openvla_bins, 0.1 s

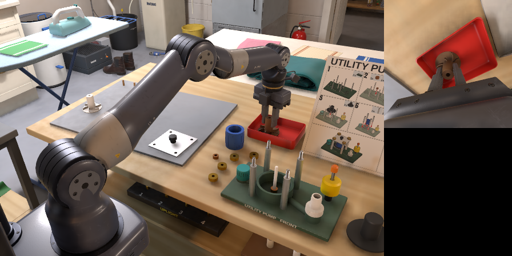R 255 -22 1163, 4 85 53, 67 37 -65, 26. Base. Camera 651, -4 -85 -53

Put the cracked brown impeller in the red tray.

128 128 128 128 128 128 1 128 128 128
